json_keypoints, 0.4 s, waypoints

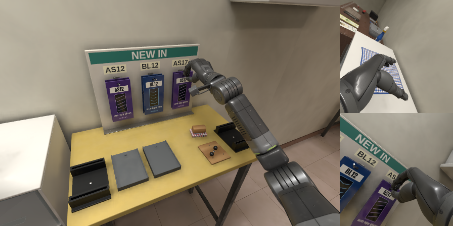R 699 -384 250, 82 0 -57, 57 0 82, 8, tips 14 33 124, 24 53 125, 6 57 125, -10 43 56, -22 42 51. L 594 318 220, 98 -1 -18, -1 -100 1, 96, tips 15 12 123, 21 -105 124, 4 -106 126, -13 -107 122, -28 -105 102. Base. Head -24 29. Camera 125 -38 500, 75 -36 -56, -40 -91 4
{"right": {"points": [601.1, -383.7, 318.3, 691.6, -383.7, 238.2, 707.4, -383.7, 260.9], "thumb": [14.2, 32.5, 124.4], "index": [23.9, 53.0, 124.9], "middle": [5.8, 57.4, 124.9], "ring": [-9.9, 43.1, 55.8], "little": [-21.8, 41.8, 50.7]}, "left": {"points": [476.2, 319.3, 241.6, 593.8, 260.2, 220.9, 594.6, 376.2, 219.5], "thumb": [15.3, 12.3, 123.0], "index": [21.0, -105.0, 124.4], "middle": [3.8, -106.3, 125.7], "ring": [-13.1, -106.9, 121.9], "little": [-28.1, -105.0, 101.8]}, "base": [0.0, 0.0, 0.000], "head": [-0.419, 0.501]}

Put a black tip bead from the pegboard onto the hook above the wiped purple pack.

{"right": {"points": [601.8, -382.7, 318.2, 690.6, -382.8, 235.9, 709.2, -382.8, 262.2], "thumb": [14.1, 29.9, 124.5], "index": [23.9, 56.1, 125.3], "middle": [5.8, 59.1, 125.1], "ring": [-10.2, 42.5, 56.0], "little": [-21.1, 40.9, 51.4]}, "left": {"points": [476.4, 319.1, 241.5, 594.1, 260.3, 220.7, 594.9, 375.8, 219.5], "thumb": [15.3, 12.4, 123.2], "index": [21.0, -105.9, 124.4], "middle": [3.9, -105.8, 125.6], "little": [-28.2, -105.3, 101.8]}, "base": [0.0, -0.1, 0.000]}
